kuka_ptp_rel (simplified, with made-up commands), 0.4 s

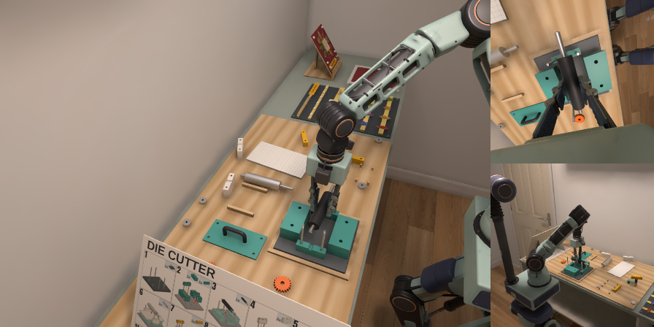R joints 49 45 70 118 -53 58 -38, 449 31 946, 0 -1 -100, -100 5 0, 31. Torso joints 377. Base. Camera 338 681 1657, 35 -67 -65, -90 -43 -4

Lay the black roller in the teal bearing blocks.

PTP_REL {A1 -2.82, A2 2.19, A3 -3.45, A4 1.04, A5 -3.50, A6 -2.90, A7 0.55}
GRIP(0.0)
